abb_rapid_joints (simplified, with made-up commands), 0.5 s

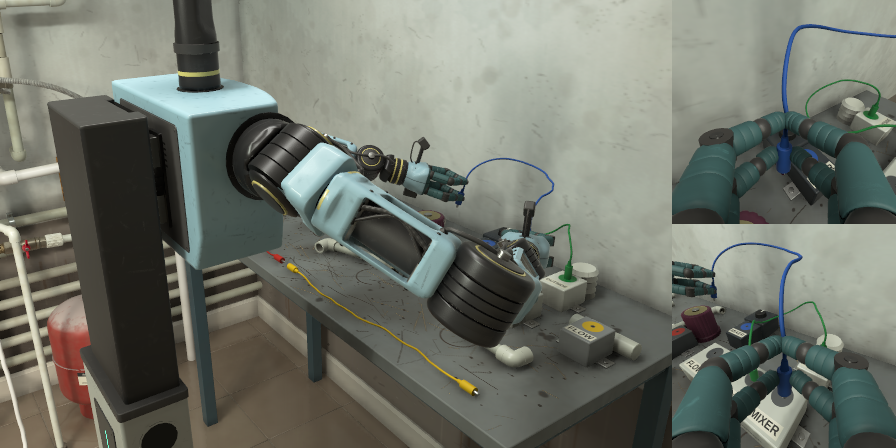R joints 35 67 -61 106 -61 -3 -143, 582 -207 1015, 80 55 -25, 56 -83 -2, 0, tips 19 -6 128, 19 4 127, -19 12 130, -19 -11 130. L joints 69 37 -92 74 -58 -3 -131, 703 94 1017, 77 -57 -27, -59 -81 4, 0, tips 19 6 128, 19 -5 128, -19 -11 130, -19 12 131. Torso joints 775. Base. Camera -327 -917 1511, 52 77 -38, 82 -57 -2
T_ROB_R: MoveAbsJ [35.5,67.2,-61.1,105.8,-60.8,-3.2,-142.6], v10, fine, tool0;
T_ROB_R: g_MoveTo 0.0;
T_ROB_R: Set_thumb [18.8,-6.2,127.8];
T_ROB_R: Set_index [18.6,3.8,127.2];
T_ROB_R: Set_middle [-18.6,12.0,130.3];
T_ROB_R: Set_ring [-18.6,-11.2,130.3];
T_ROB_L: MoveAbsJ [69.1,37.2,-91.6,73.9,-58.1,-3.4,-131.5], v10, fine, tool0;
T_ROB_L: g_MoveTo 0.0;
T_ROB_L: Set_thumb [18.8,5.8,127.8];
T_ROB_L: Set_index [18.6,-4.7,127.7];
T_ROB_L: Set_middle [-18.6,-11.4,130.2];
T_ROB_L: Set_ring [-18.6,12.0,130.5];
Set_torso [775.3];
Set_base [0.0,0.0,0.0];

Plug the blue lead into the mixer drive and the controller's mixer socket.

T_ROB_R: MoveAbsJ [29.6,51.6,-64.5,99.0,-64.6,-31.7,-149.5], v150, fine, tool0;
T_ROB_R: Set_thumb [18.9,17.3,112.4];
T_ROB_R: Set_index [18.6,-29.1,99.0];
T_ROB_R: Set_middle [-18.6,-29.9,97.3];
T_ROB_R: Set_ring [-18.6,30.7,96.5];
T_ROB_L: MoveAbsJ [57.7,18.6,-86.9,56.9,-73.4,-23.5,-124.6], v150, fine, tool0;
T_ROB_L: Set_thumb [18.9,-17.8,112.2];
T_ROB_L: Set_index [18.6,29.7,98.1];
T_ROB_L: Set_middle [-18.6,30.2,96.2];
T_ROB_L: Set_ring [-18.6,-30.9,95.6];
